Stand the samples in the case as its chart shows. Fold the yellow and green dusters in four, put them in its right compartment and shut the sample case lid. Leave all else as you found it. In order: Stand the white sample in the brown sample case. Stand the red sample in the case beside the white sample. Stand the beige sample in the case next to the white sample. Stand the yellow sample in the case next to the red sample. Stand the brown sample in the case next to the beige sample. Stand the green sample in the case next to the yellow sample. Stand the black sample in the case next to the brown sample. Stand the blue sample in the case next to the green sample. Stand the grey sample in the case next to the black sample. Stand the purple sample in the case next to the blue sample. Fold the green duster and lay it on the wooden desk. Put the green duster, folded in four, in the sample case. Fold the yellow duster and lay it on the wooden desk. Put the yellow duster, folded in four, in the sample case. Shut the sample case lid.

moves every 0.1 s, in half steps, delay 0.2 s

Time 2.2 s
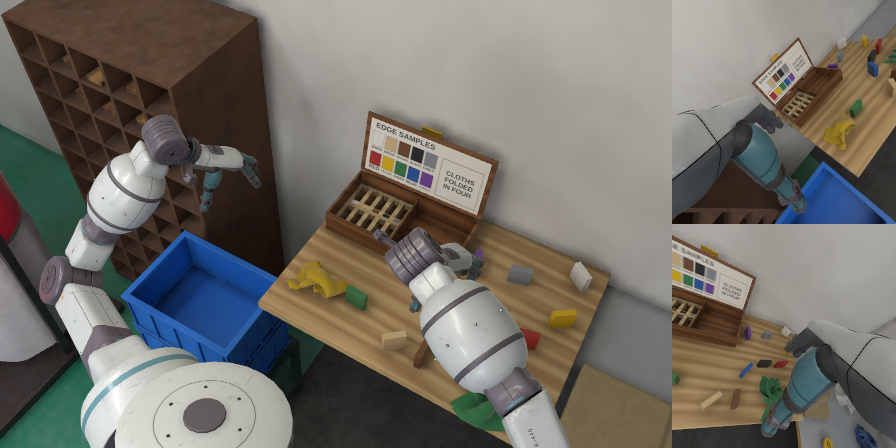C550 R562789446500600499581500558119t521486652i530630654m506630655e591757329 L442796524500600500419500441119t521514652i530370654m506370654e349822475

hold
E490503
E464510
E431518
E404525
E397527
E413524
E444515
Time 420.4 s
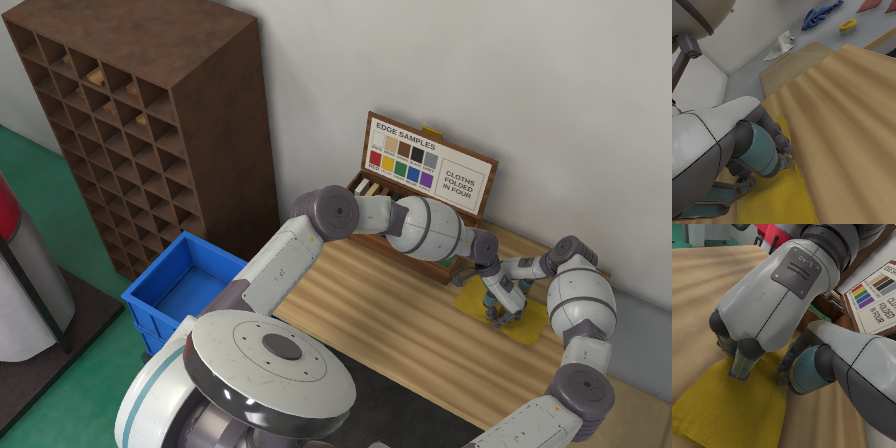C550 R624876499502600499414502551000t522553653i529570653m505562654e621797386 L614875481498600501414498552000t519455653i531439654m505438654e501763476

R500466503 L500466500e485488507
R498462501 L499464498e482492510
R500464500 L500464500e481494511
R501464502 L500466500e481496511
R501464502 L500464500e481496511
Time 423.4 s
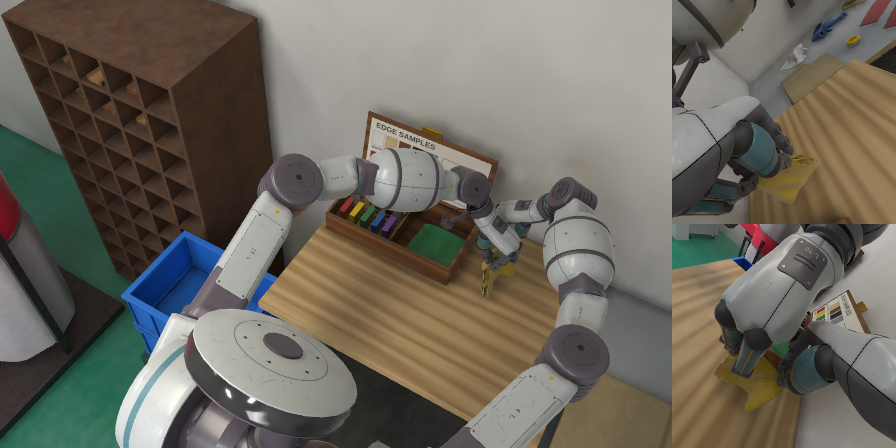C550 R619840521506599508415500553000t521553653i529569653m505562655e614779399 L608838503506599509415500553000t519454653i531439655m505438654e482751485

R490498532506502498500 L490498535505500496500
R490498529506500498500 L492498528
R495500522 L494498521503500497500
R496500517 L496500514
L496500508
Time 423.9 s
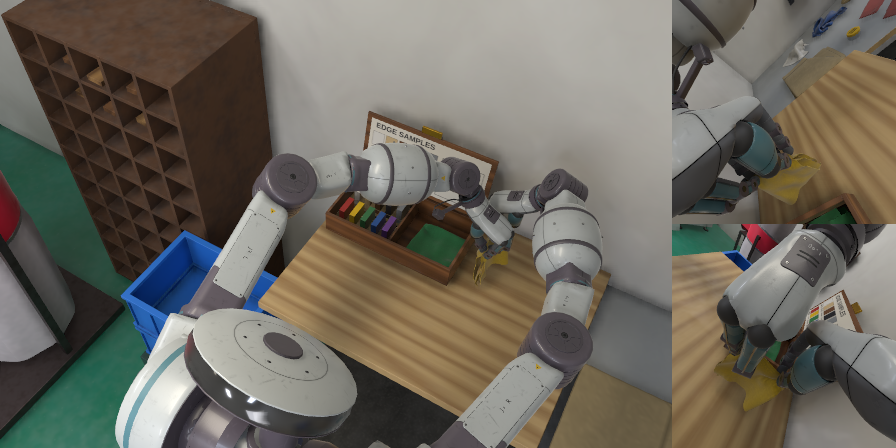C550 R616839529508599512416500553000t521553653i529569653m505562655e610780404 L605837511508599512416500554000t519455653i531439655m505438654e480752487

hold
hold
hold
hold
hold
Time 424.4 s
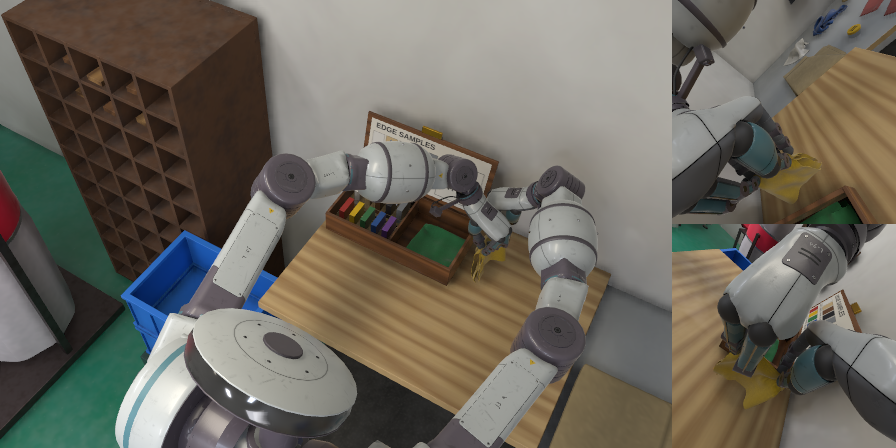C550 R616839531508599513415500553000t521553653i529569653m505562655e607779406 L604837513508599512416501554000t519455653i531439655m505438654e479753487

hold
hold
R498502501 L498502501
R495504504502500499500 L495506504503500500500
R491508508 L490510506
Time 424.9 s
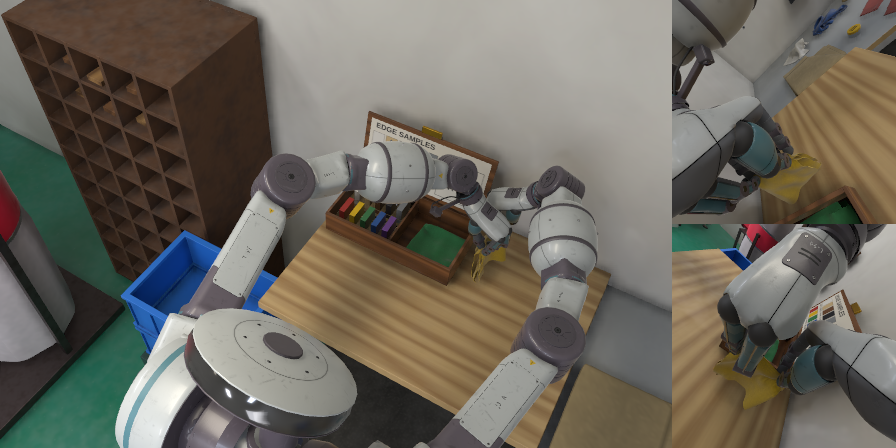C550 R616839531508599513415500553000t521553653i529569653m505562655e607779406 L604837513508599512416500554000t519455653i531439655m505438654e479753487

R486512509502502499500 L488510507
R483514511503502500500 L484512509502500499500
R482516510 L484514509
R482514510 L482516510502500499500
R481514511502500499500 L483516511
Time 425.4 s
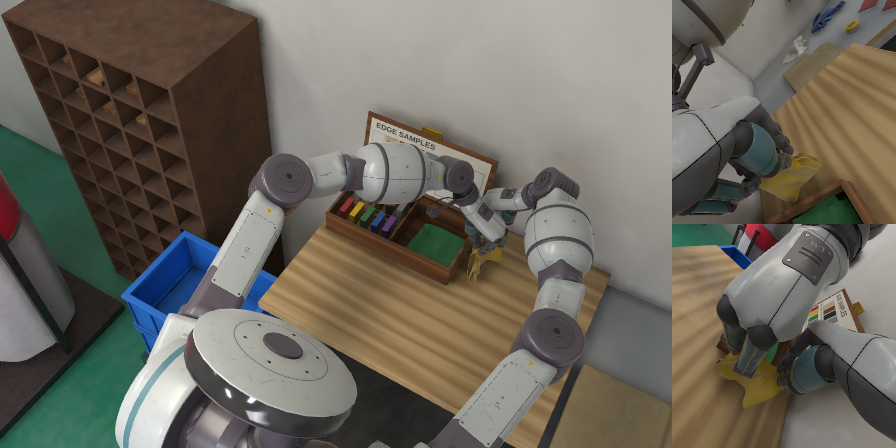C550 R613842533509599514416500554000t521553653i529569653m505562655e607781407 L601840515509599514416500554000t519455653i531439655m505438654e476754488

R482516513503500497500 L482514513502500499500
R483516511e497502500 L483514511
R485516510e494502502 L483514511502500499500
R483512511503500500500e495502504 L482514510503500500500
R481514511503500500500e495508504 L481512511
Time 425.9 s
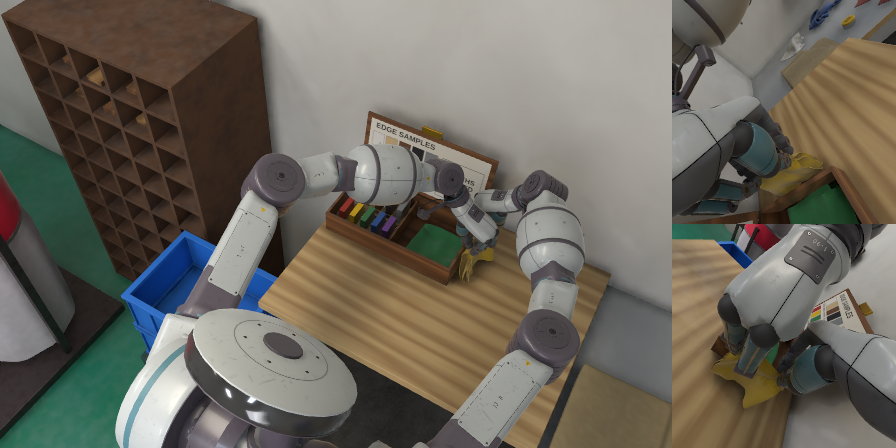C550 R608846536510598515416500554000t521553653i529569653m505562655e605783408 L597844518510598515416500554000t519455653i531439655m505438654e472756490

R481512511e494506502 L481512511502500499500
R481512511502502499500e492508506 L479512512502500499500
R479512512e490506506 L479512512
R479510512502500499500e491506508 L480510514502500499500
R479512512e490506506 L479514512
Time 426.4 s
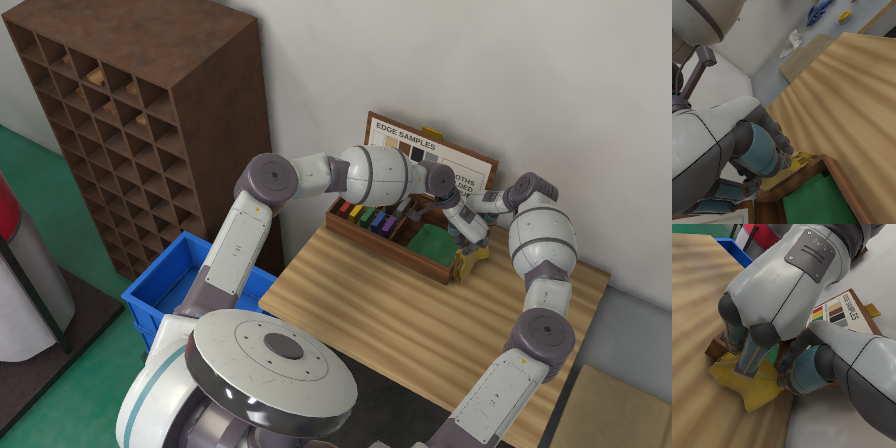C550 R604849538511598517416500555000t521553653i529569653m505562654e604784409 L593847521510598517416499554000t519454653i531439655m505438654e468757491

R480512514502500499500 L479512512502500499500
R480508514 L481508511
R481510511502500499500 L479508512
R481512511 L479512512
R480512514503500500500 L482510513502500499500
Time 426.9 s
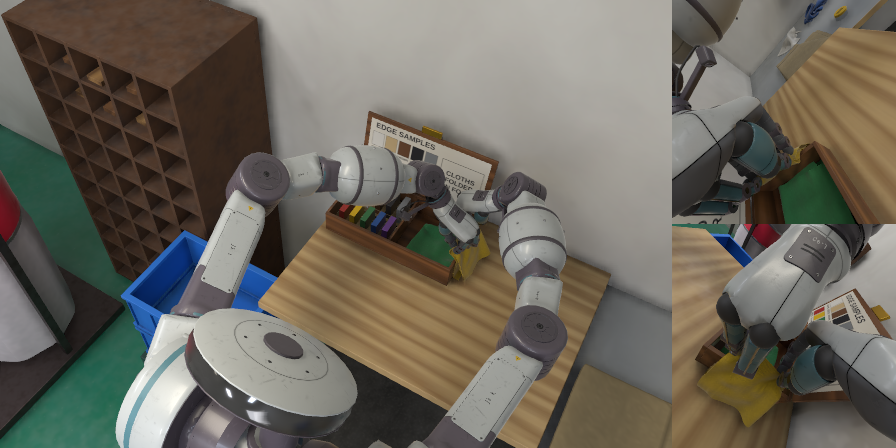C550 R599851541511598518416500555000t521553653i529569653m505562654e601785411 L588849524511598518416500554000t519454653i531439655m505438654e464758493

R480512514 L482510513
R481512511502502499500 L481510511
R481512511 L481512511
R482514513502500499500 L482514510503500500500
R483516511 L482516510
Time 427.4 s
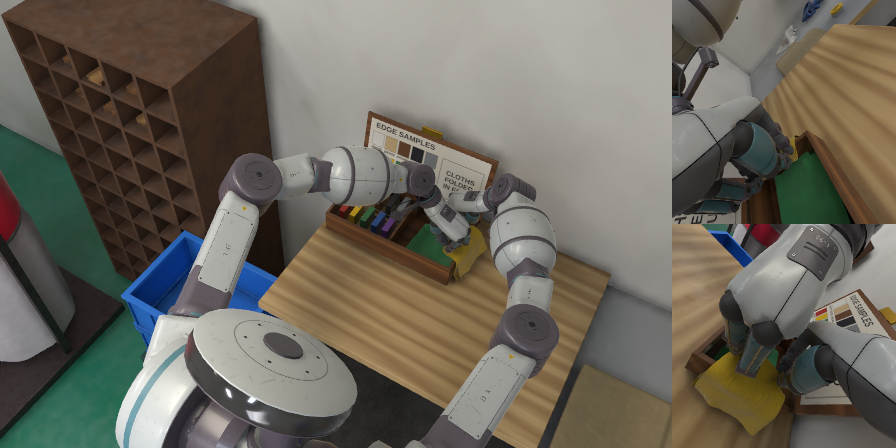C550 R593854545512598519417500555000t521553653i529569653m505562654e598787414 L583852527512598519416500554000t519454653i531439655m505438654e460760494

R485518510 L485518510
R486518509 L485520510
R486522509 L486520509
R486520509 L485520510
R486522509 L486520509
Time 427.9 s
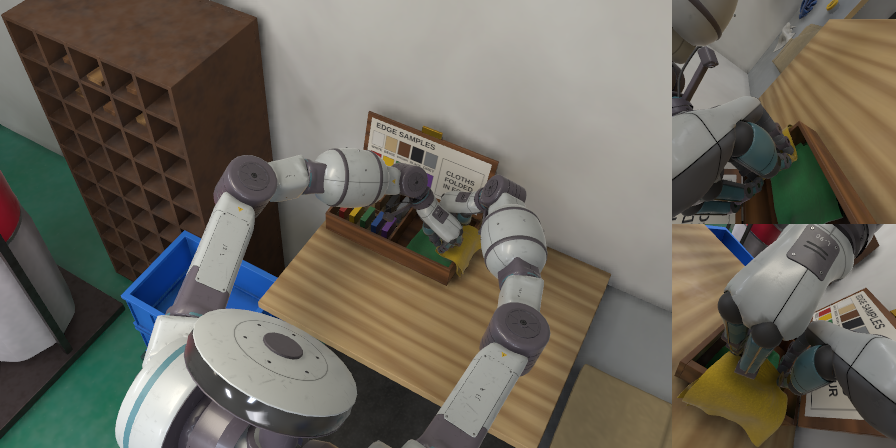C550 R589858547512597519417499555000t521553653i529569653m505562654e594790416 L579857529512597520416499554000t519454653i531439655m505438654e457763495

R486520509 L486520509
R485520510 L486518509
R485518510 L485518510
R483518511 L484518509
R483516511 L482516510
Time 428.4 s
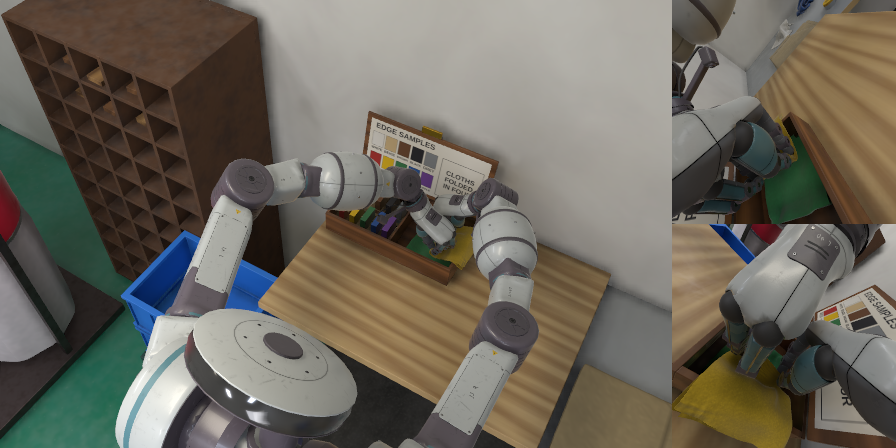C550 R586863550512597519417499555000t521553653i529569653m505562654e589793419 L575862532512597520416499554000t519454653i531439655m505438654e455766495

R481514511 L482512513
R483514511e478498514 L480512514
R480512514 L481510511
R479508515 L481510511
R479508512 L479508512
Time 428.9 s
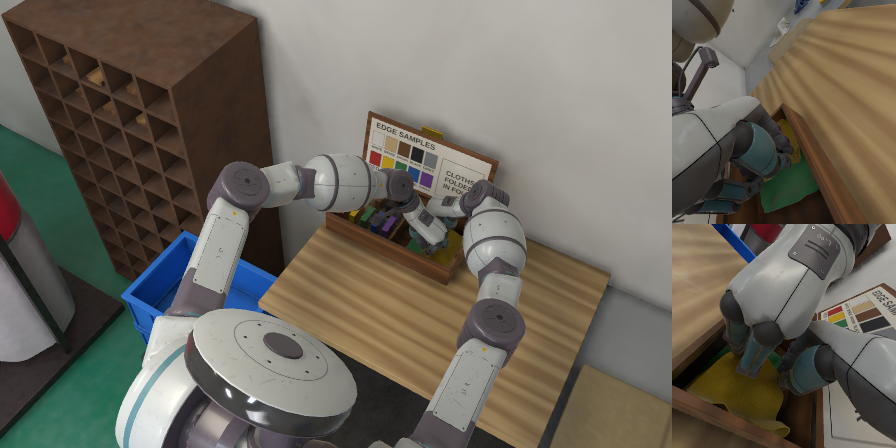C550 R582867552512597519417499555000t521553653i529569653m505562654e584794422 L571865534512597520416499554000t519454653i531439655m505438654e453768496

R479506512 L478506514
R482504513 L479502512
R483502511 L482502510
R486502509 L486502509
R491502508 L491502508
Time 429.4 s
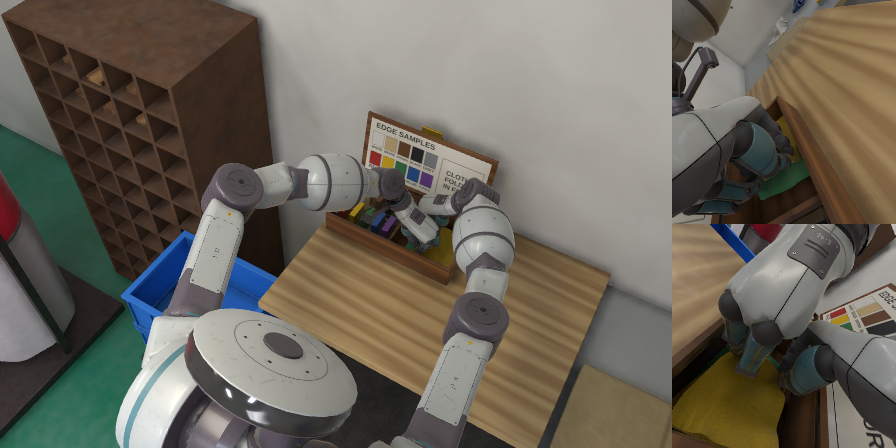C550 R577869555512597519417499555000t521553653i529569653m505562654e577794426 L566867538512597520416499554000t519454653i531439655m505438654e449770496

L495500504
hold
hold
R500498500
hold
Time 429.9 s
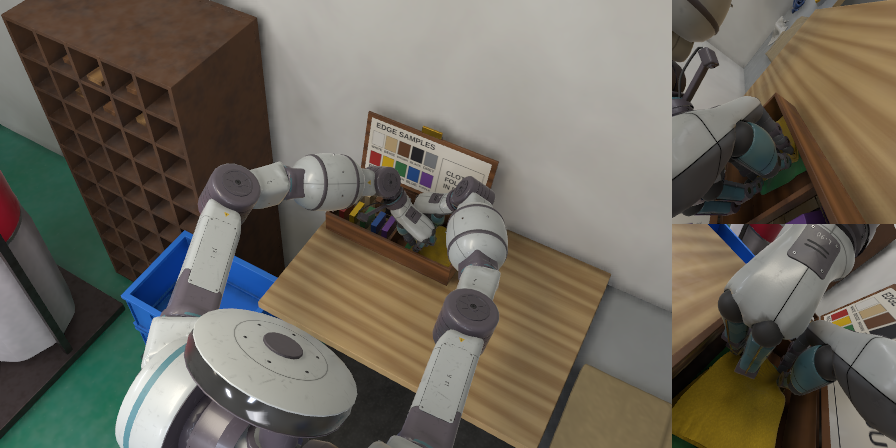C550 R575869557512597519417499555000t521553653i529569653m505562654e573794428 L564867539512597520416499554000t519454653i531439655m505438654e448770496

R500500500
hold
Rt503527488i500486495m502491495 L500500500499500498500t506471488i498519491m501508495
Rt502511495i500495498m501501498 Lt504485495i499505497m501499498
Rt500493499i500504501m501512500 Lt503501499i499490500m501488500
Rt500486500i500508501m500513500 Lt503507500i500490499m501487500
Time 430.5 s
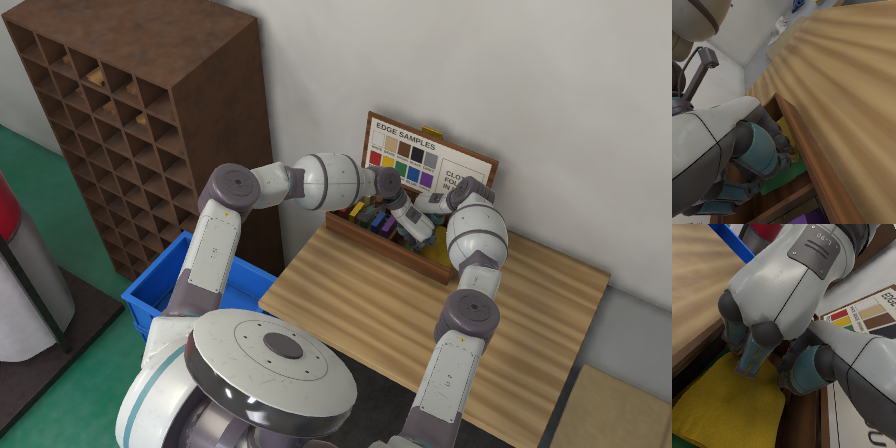C550 R575869557512597519417499555000t522553653i530569653m505562655e574794427 L564867539512597519416500554000t518454653i530438655m505438654e447771496

Rt500484501i500508502m500515501 Lt503510501i500485499m500486500
Rt500489501m500507500 Li500489500m500493500
Rt500497500i500501500 Lt500503501i500494501
Rm500499500 Li500500501m500501501
Lt500499500
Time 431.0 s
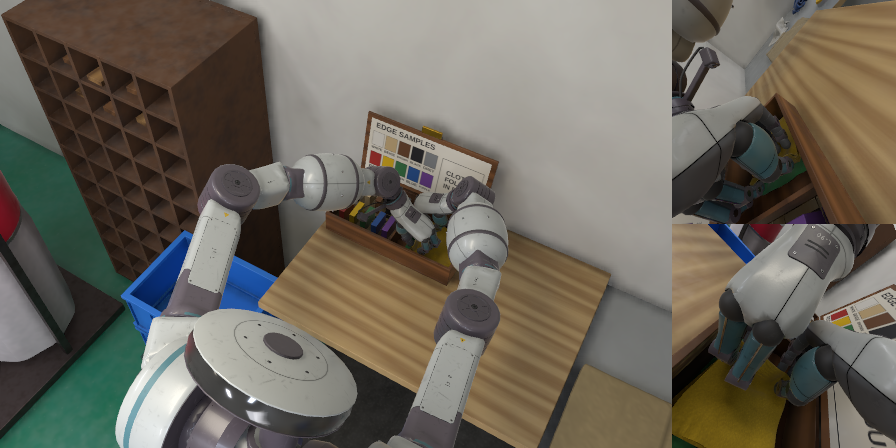C550 R575869557512597519417499555019t522538653i530578655m506578654e574794427 L564867539512597519416500554019t522462653i530423654m506422654e447771496

Lm500501500
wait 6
R497496503 L498498501
R493492504 L494494502
R487486506 L490488506
R485482507 L485484510
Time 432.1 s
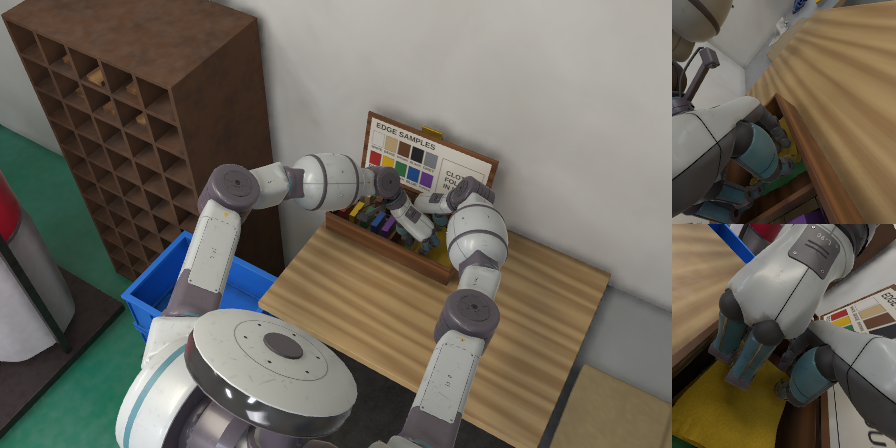C550 R574868557512597519417499555018t522539653i530577654m506577654e573794428 L564867539512597519416500554019t522462653i530422655m506423654e447770496

R484476506 L485480510
R487472503 L484476509
R494470500 L487474506
R499466496 L490472503
R500466494 L493472501
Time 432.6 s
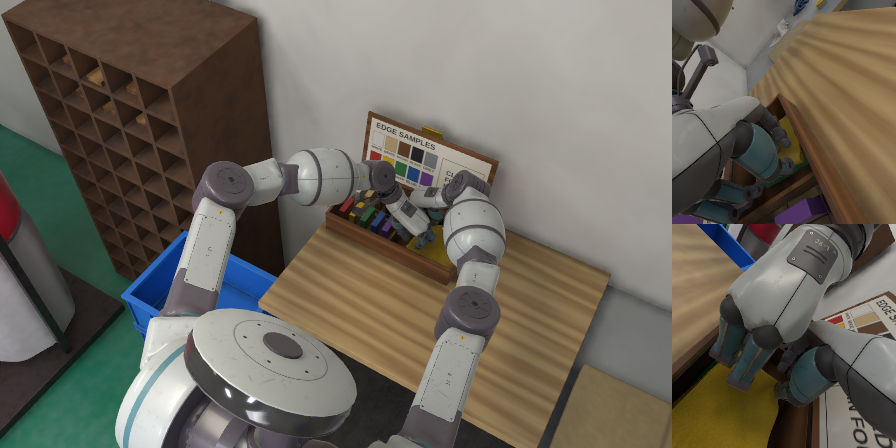C550 R571864558512597519417500555018t522539653i530577654m506577654e574792428 L560863541512597519416500554019t522462653i530422655m506423654e444768497

R502466493 L492470499
R505470488 L492472499
R508472485e537478482 L489472499
R513474481 L489472499498500501500
R515474477 L486470499
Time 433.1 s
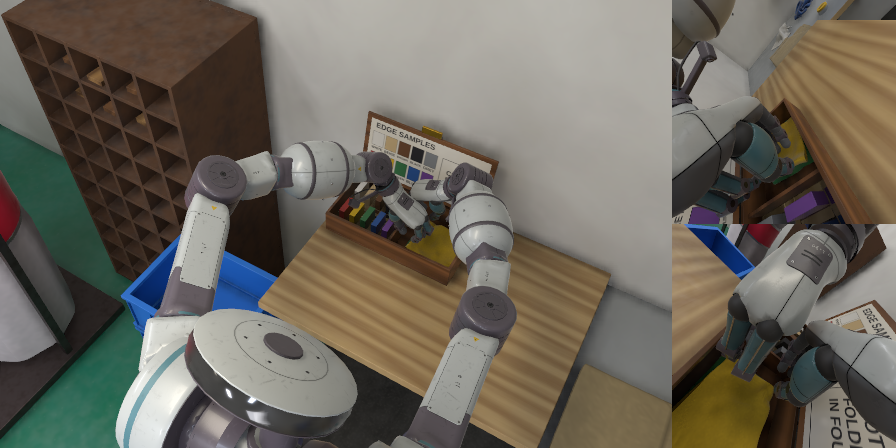C550 R572855556513597519417500555018t522539653i530577654m506577654e584787423 L558855541512597520416500554019t522462653i530422655m506423654e440763497

R515480474 L483474499
R516480476 L484474500e483478499
R515478480 L484474500e485474497
R516480479 L483476499e482478497
R514482480 L486476499
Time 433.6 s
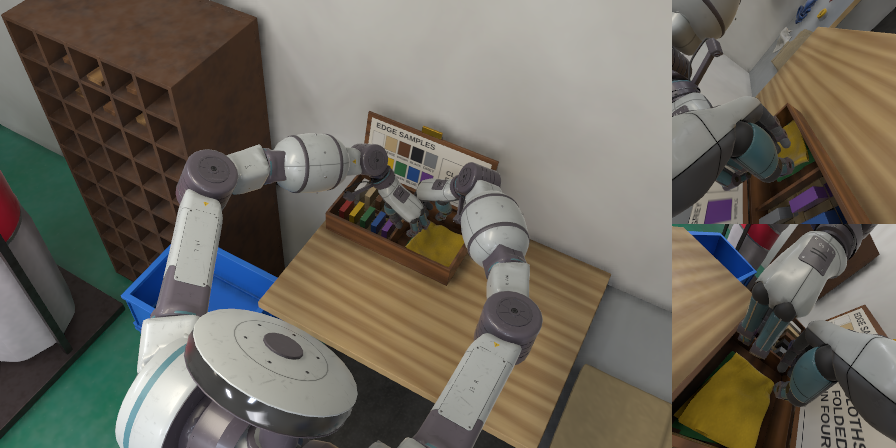C550 R575849551513597519417500555018t522539653i530577654m506577654e594783417 L554848541512597519416500554019t522462653i530422655m506423654e436757496

R512484480 L487478497
R508488485 L490484498
R508490491 L493488501
R505496496 L496494501
hold
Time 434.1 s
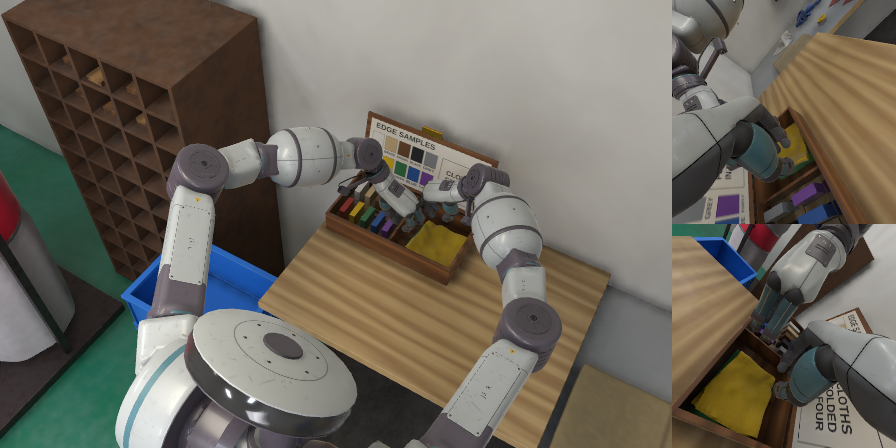C550 R578845546512597519417500555018t522539653i530577654m506577654e600781413 L551843540512597519416500554019t522462653i530422655m506423654e432754496

hold
hold
hold
R505496493501500502500 L500494500500494497500t500504500i500497500m500496500
R511494488501502504500 L498490501499490496500t500507500i500493500m500492500
R519490482502504506500 L495482504499484493500t500508500i500492500m500491500
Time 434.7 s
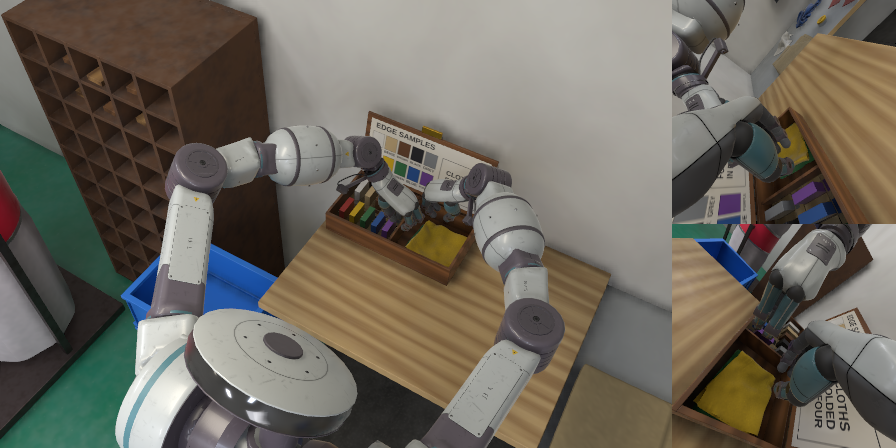C550 R579845546512597519417499555018t522539653i530577654m506577654e601781412 L550842541512597519415500553020t522462653i530422655m506422654e432754496

R522486476502504506500 L495478504499478490500m500494500
R528484471504504507500 L495470507500474487500
R530482467503504510500e542498460 L497466505498472486500
R534484466505506512500 L495466507499470483500
R534482466505506512500 L495468507499468483500
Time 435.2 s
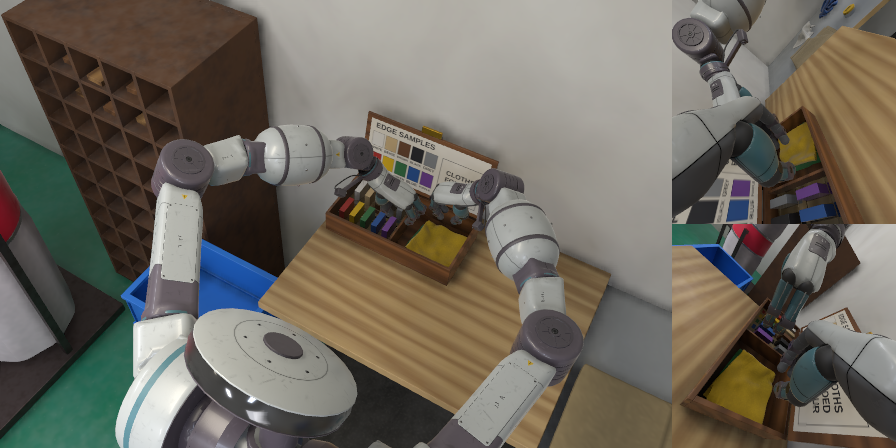C550 R584842540508597521419494558018t522539653i530577654m506577654e607782406 L550837542516597521408507538036t521470653i530414655m506414654e425751495

R534484466505504509500 L492468506498468486500
R531482466505504509500 L495466507498470486500
R533482467503506510500 L495466507500470484500
R533482467505506512500e534502456 L495470507500470484500
R533482467505504512500 L498468507498470486500
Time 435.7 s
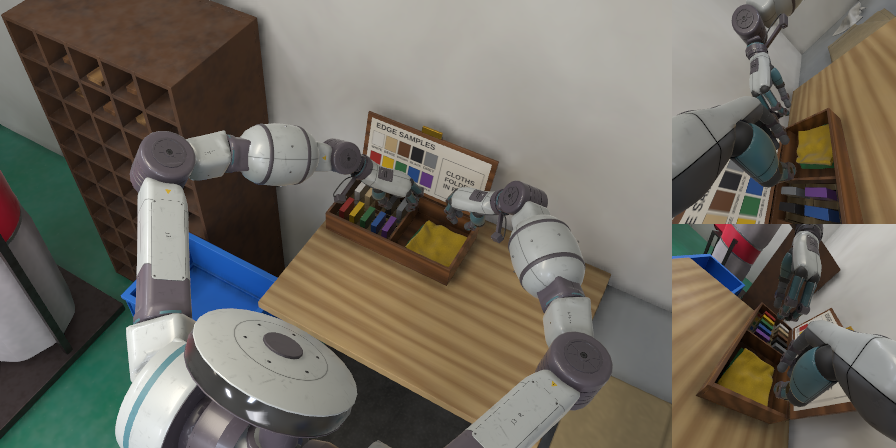C550 R592837531500597525423484561018t522539653i530577654m506577654e619783392 L549827544524594525403522509036t521470653i530414655m506414654e416740492

R533486467505504509500 L499470508498470486500
R527490472504504507500 L501476507499476490500
R519492482502504506500 L501486504499484493500
R512496487501502504500 L502490506500488494500
R509498489501502504500 L502490506499490493500
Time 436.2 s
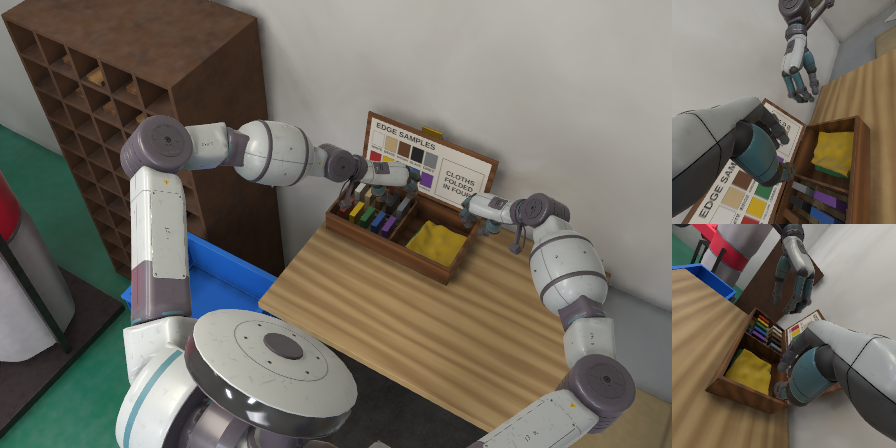C550 R599833524494596529426476563018t522539653i530577654m506577654e625784384 L549821545528592529406532488036t521470653i530414655m506414654e418727488

R511496488501502504500 L501488507500488494500e503486495
R521492482504504507500 L502482509499484493500e499490496
R528490474505506512500 L506474516499474490500e502484493
R536492465507508515500 L509466524498466486500e506486495
R536494462509508516500 L515464527498466486500e507490496
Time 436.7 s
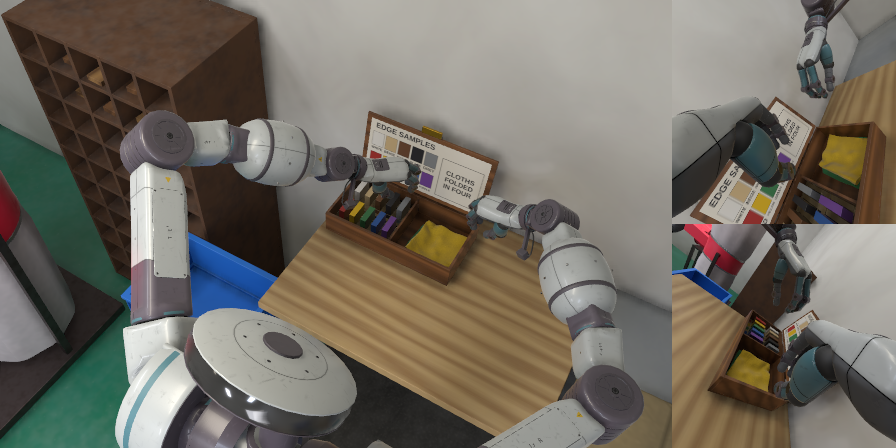C550 R603832520490594532430471565018t522539653i530577654m506577654e629786377 L549817548530590532411539476036t521470653i530414655m506414654e420722486

R537492463509508516500 L520464530498470486500e508500501
R533496465506508516500 L521468532498470486500e514506504
R534494466506510516500 L521468534500468484500e511518509
R536494465507510515500 L521466534500468484500e509522511
R536496462509508516500 L523468533500468484500e509530514
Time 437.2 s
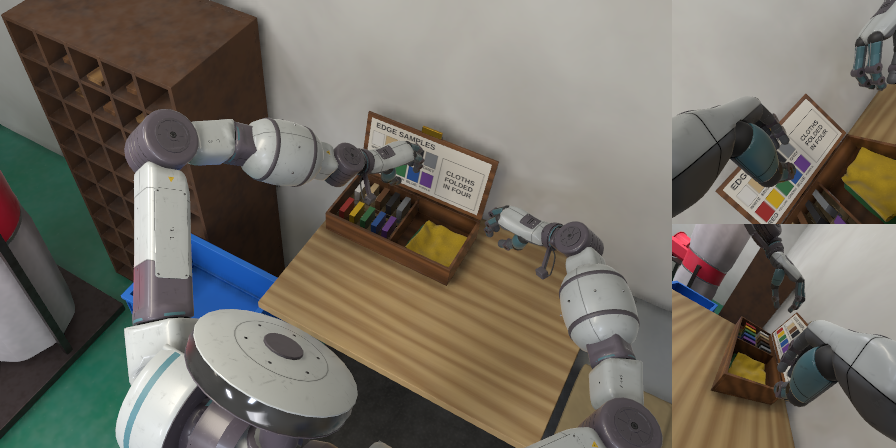C550 R611829511480590538440458568018t522539653i530577654m506577654e634792363 L554808556532586539427548452036t521470653i530414655m506414654e423721486

R534496463509508516500 L524468532500470484500e513534515
R533494467507508515500 L523470530501470486500e513536515
R530496470506508513500 L520472530500474487500e510538515
R523498475505506512500 L515480524499478490500e510540515
R519496482505504509500 L511482519501484492500e509528511
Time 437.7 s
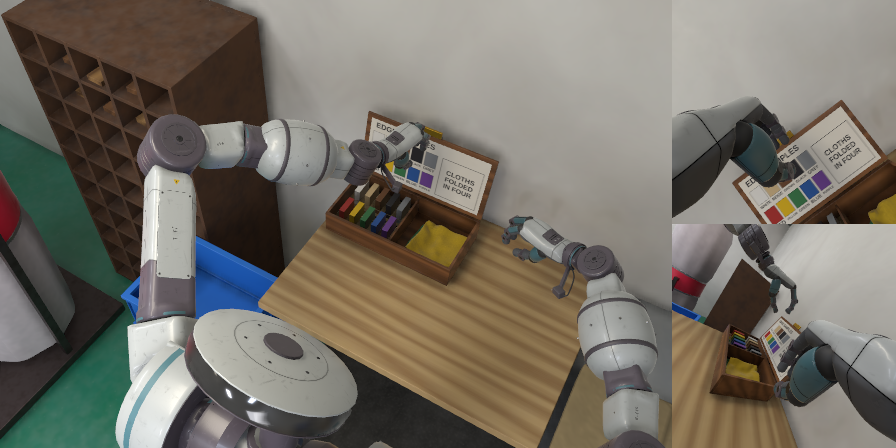C550 R619828503472584546452446569018t522539653i530577654m506577654e637797351 L559800564531583546448555435036t521470653i530414655m506414654e426729489

R509498489502502506500 L506490510500490494500e509520508
hold
L500504500
R500500500
hold
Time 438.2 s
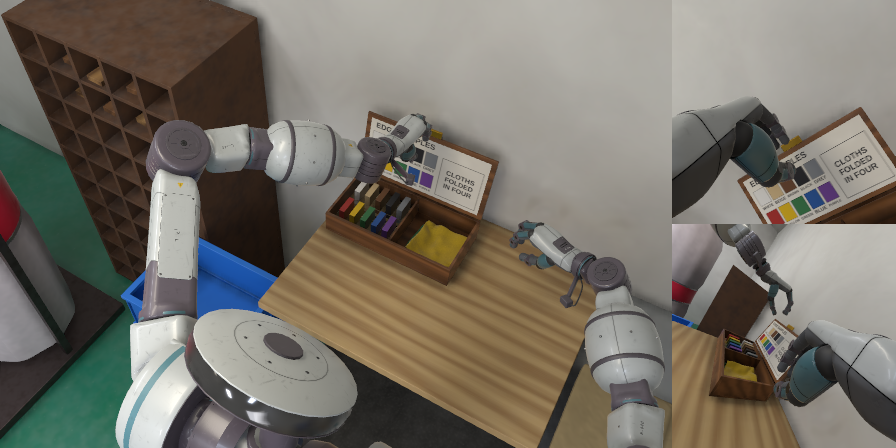C550 R622827500469582548456443569018t522539653i530577654m506577654e637799347 L561798567531582548456557431036t521470653i530414655m506413654e427733491

hold
L501500502t500499500i500501500
L504500505t500496500i500505500m500503500
L506502510t500495500i500506500m500505500e508516506
L511504517t500495500i500506500e508526509
L515506524t500496500m500505500e513528510
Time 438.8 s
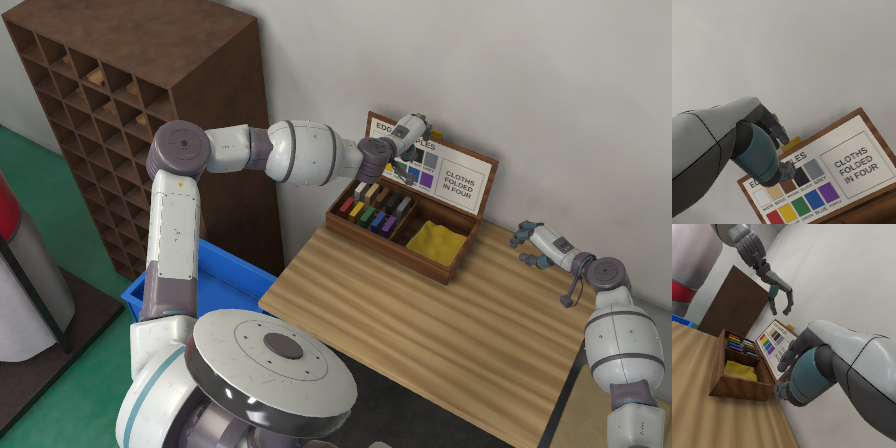C550 R622827500469582548456443569018t522539653i530577654m506577654e637799347 L561797567531582548456557431032t522468653i530417655m506415654e428734491

L519504529i500503499m500501500
L521506532t501489497i500508498m500504499
L524502532t500499500i500500499m500502500
L523506530t500495498i500503499m500502499
L520508533502498499500t499505501i500496501m500500501
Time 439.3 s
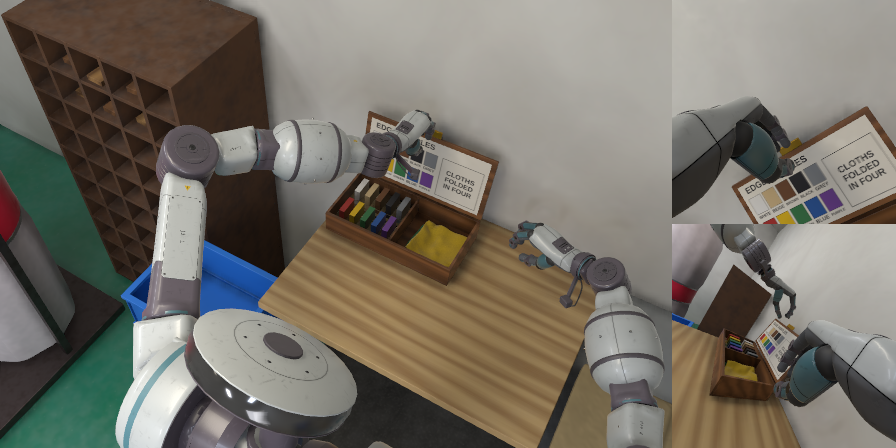C550 R622827501469582548456443569018t522539653i530577654m506577654e637799347 L565799574531582548456557431020t522462653i530423654m506420654e431739493

L521508532e534506500
L519508529i500497501e531506500
L516504526
L511504519
L507504515
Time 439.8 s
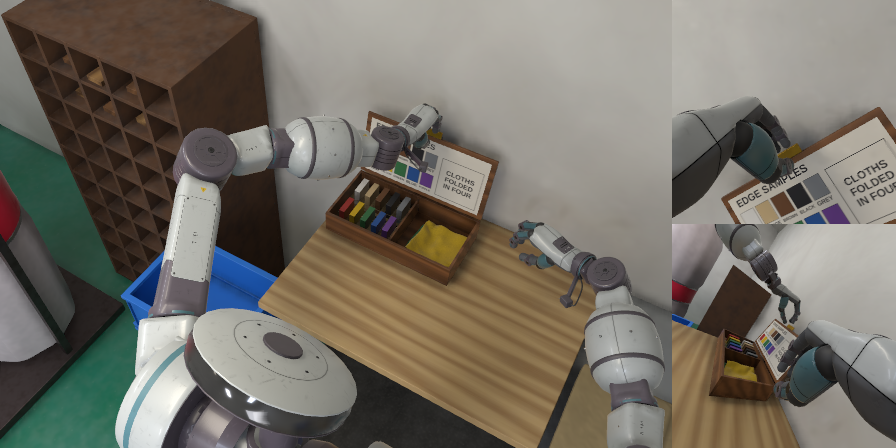C550 R622827501469582548456443569018t522539653i530577654m506577654e637799347 L571800582531582548456557431021t521462653i530422654m506421655e441741493

L505502509
hold
hold
hold
hold
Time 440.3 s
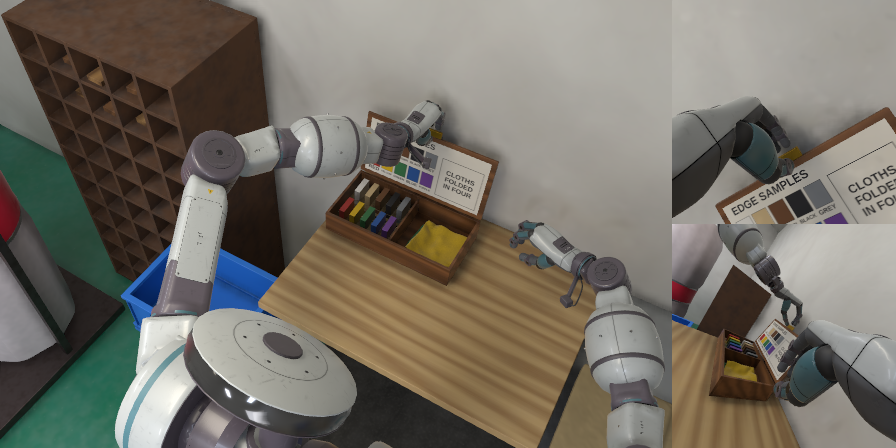C550 R622827500469582548456443569018t522539653i530577654m506577654e637799347 L572801585531582549457558431021t521463653i530422654m506421655e443743493

L501502502
L503504503
L504506505
L504506505500502500500
L505508506
L502510506
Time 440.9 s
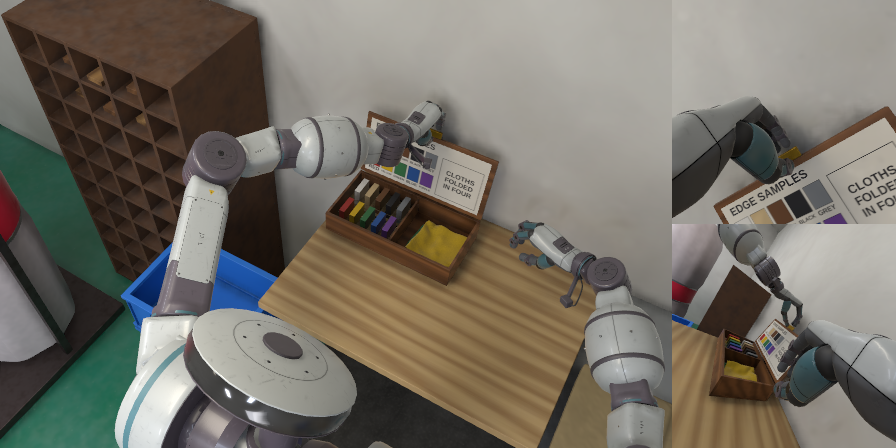C550 R622827500469582548456443569018t522539653i530577654m506577654e637799347 L573802585531582549457557431021t521463653i530422654m506421655e443743494

L503512503
L501510502
L500508500
hold
hold
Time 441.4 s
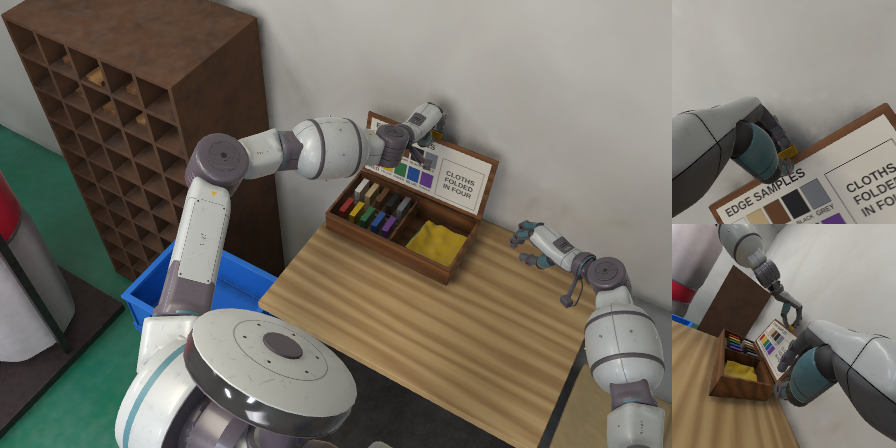C550 R622827500469582548456443569018t522539653i530577654m506577654e637799347 L573804586531582549456558431022t521463653i530421655m506421655e445746494

hold
L497508500m500501499
L496510498i500502500
L492512491501498502500
L490506485e487496500
L485502476503500497500e476498502
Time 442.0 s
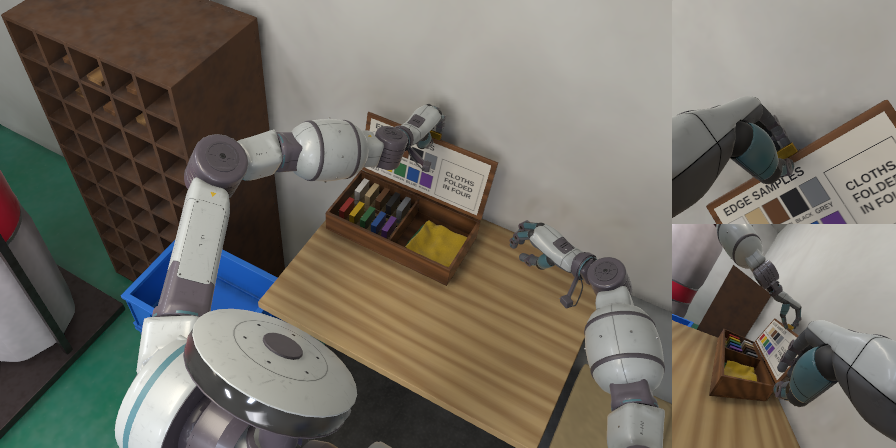C550 R622827500469582548456443569018t522539653i530577654m506577654e637799347 L573806586531582549456558431022t521463653i530421655m506421654e444746494

L481504471
L480506470503500497500
L481504471503500497500
L481506471503500497500
L482504473504500499500e472502500
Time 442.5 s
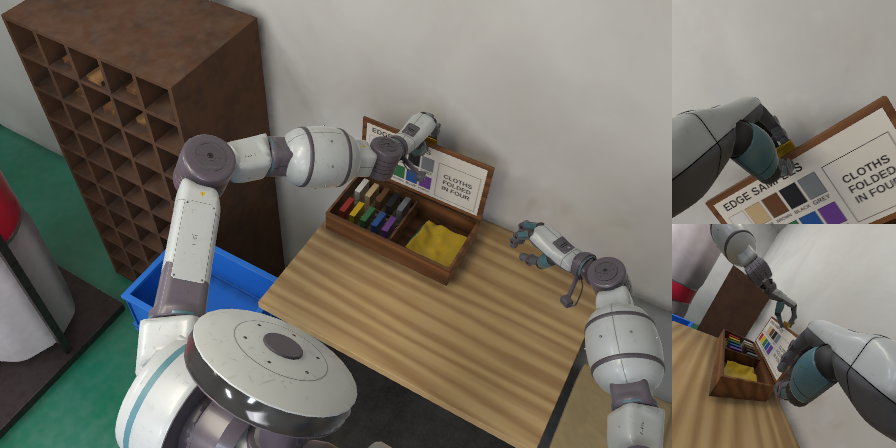C550 R622827500469582548456443569018t522539653i530577654m506577654e637799347 L568806579532580551458561433021t521463653i530422655m506421654e436747495

L483502470504500499500e473498499
L483502470503500497500e473500499
L483506470503500497500
L481508471503500497500i500499500
L481510471503500497500
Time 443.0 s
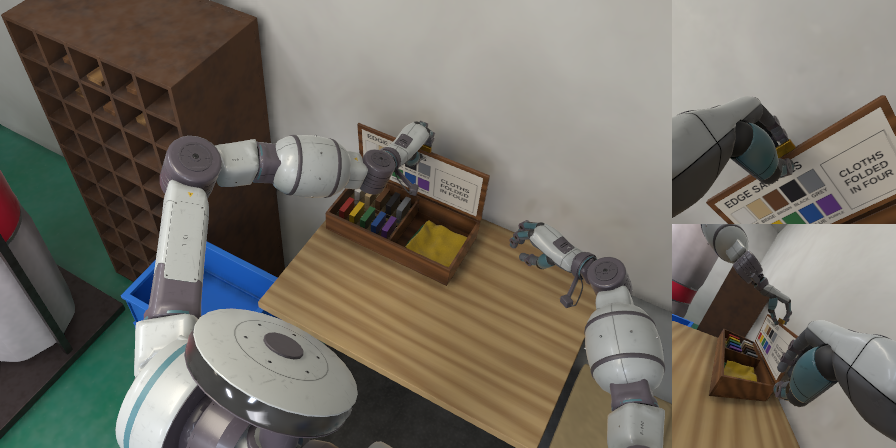C550 R622827500469582548456443569018t522539653i530577654m506577654e637799347 L564807572534577554459563435021t521463653i530422655m506421654e430748495

L481506471503500497500
L481510471503500497500e476506499
L482510473504502499500
L485510476
L487508482502500499500
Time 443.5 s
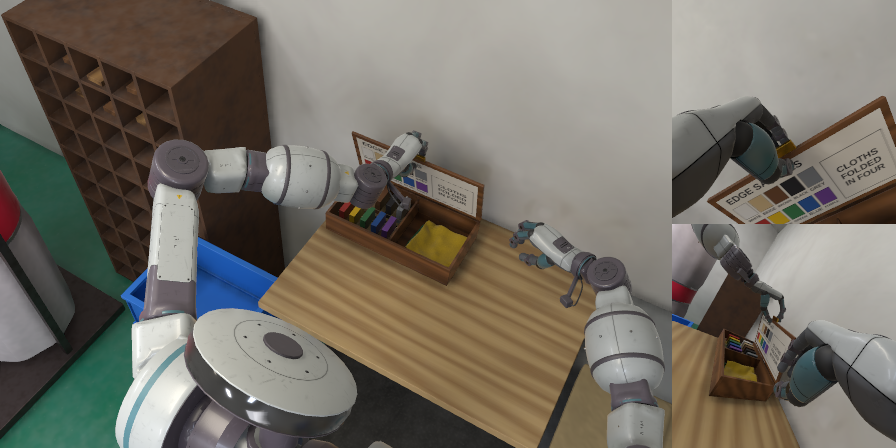C550 R622827500469582548456443569018t522539653i530577654m506577654e637799347 L559809564535575557460567437022t521463653i530421655m506421654e422751495

L493508488
L494506492502500499500
hold
L499502498
hold
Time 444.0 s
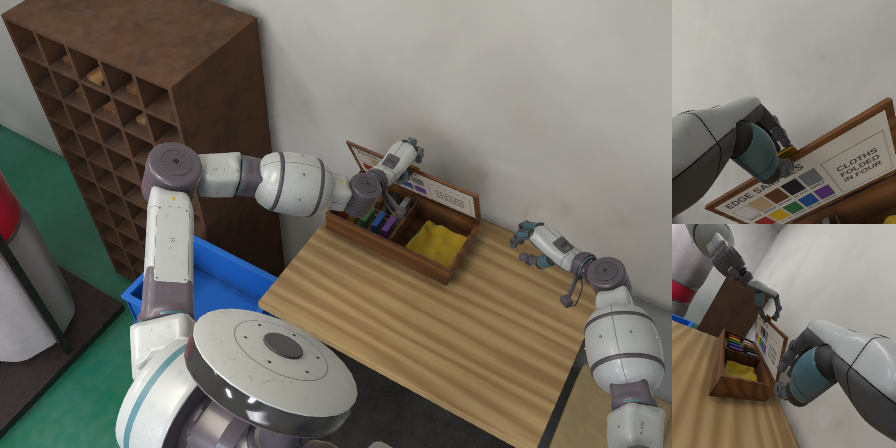C550 R622827500469582548456443569018t522539653i530577654m506577654e637799347 L557810561536573558461568438022t521463653i530421655m506421654e419753495

Lt500499501
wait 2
L499498498
L496500493
L493504488502500499500
L490510482e489504499
L486514478503500497500e486506499
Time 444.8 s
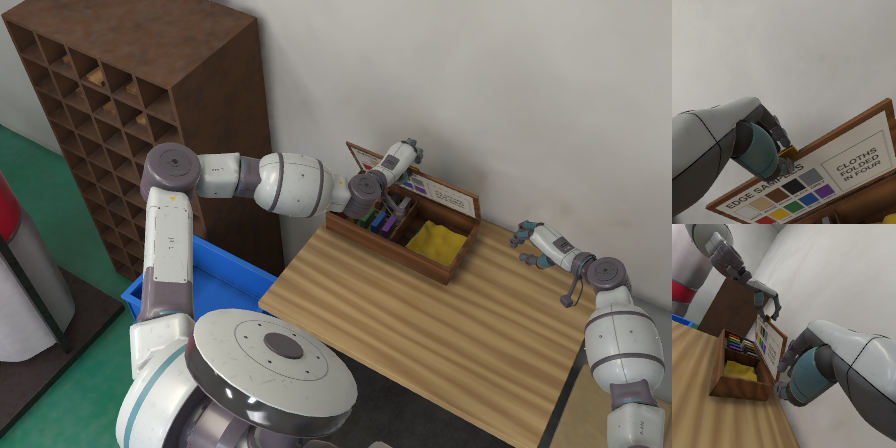C550 R622827500469582548456443569018t522539653i530577654m506577654e637799347 L556811560536573558461568438021t521463654i530421655m506421654e418753495

L482514473505500496500e483510499
L481522469505500496500
L480524470t500500499
L481526469503500497500
L480526470506500498500
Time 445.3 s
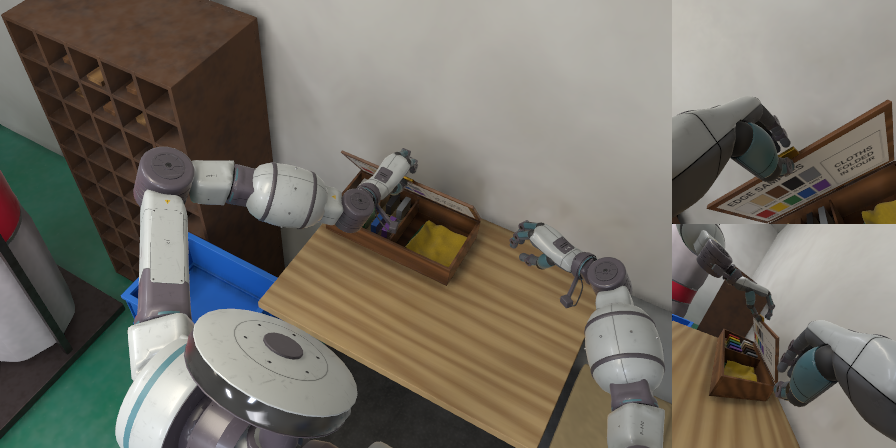C550 R622827500469582548456443569018t522539653i530577654m506577654e637799347 L552815553538570560463571441021t521463654i530421655m506421654e414757494

L481528471506500498500e486520499
L481532471505500496500e489518499
L482530473505500496500
L484536472503500497500
L484534474506500498500
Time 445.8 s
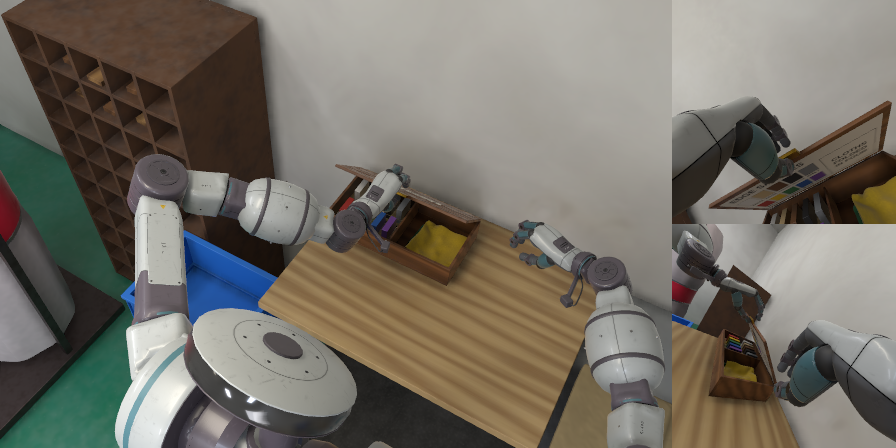C550 R622827500469582548456443569018t522539653i530577654m506577654e637799347 L548821547540567563464574444022t521463653i530421655m506421654e410761494

L485534476506500498500
L485540476505500496500t501498500e496522501
L488538479505500496500
L488542479503500497500
L489542483503500497500
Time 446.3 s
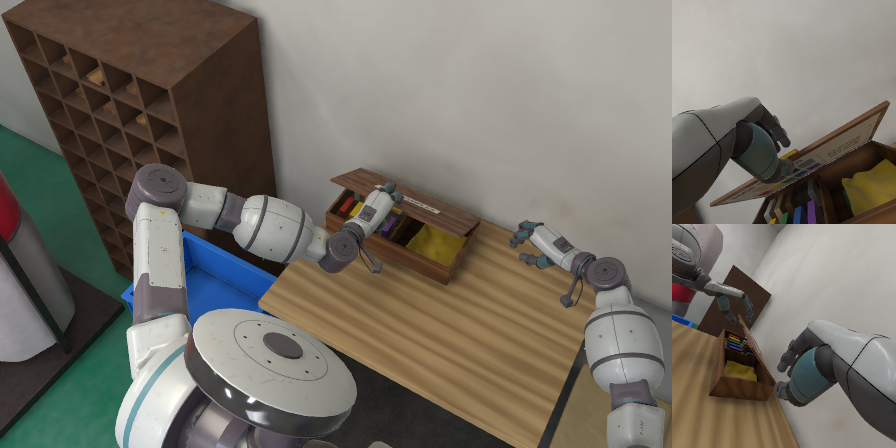C550 R622827500469582548456443569018t522539653i530577654m506577654e637799347 L544831540542563566467578447022t521463653i530421655m506421654e408769494

L490544485505500496500e503528500
L491542486506500498500e508526501
L493540488506500498500e508526501
L495534491e506524500
L496530493502500499500t500498500e506520500
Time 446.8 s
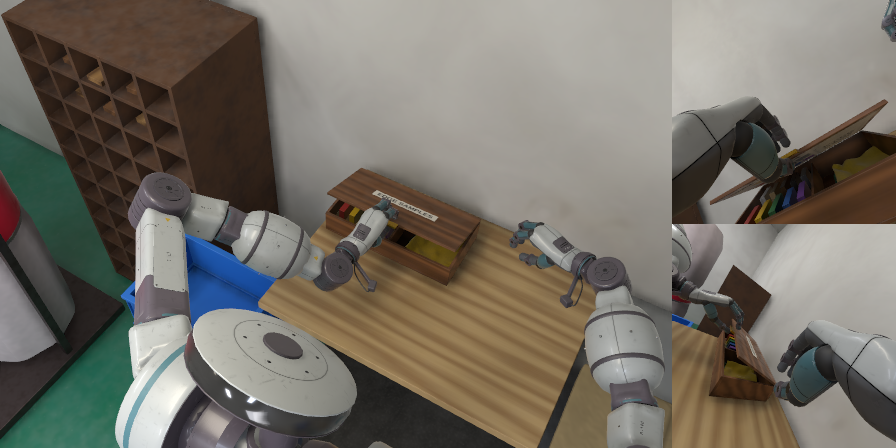C550 R622827500469582548456443569018t522539653i530577654m506577654e637799347 L541840536543559568468580450022t522463653i530421655m506421654e409775494

L497518497502500499500e504512499
L497514497502500499500t499498500
hold
hold
hold
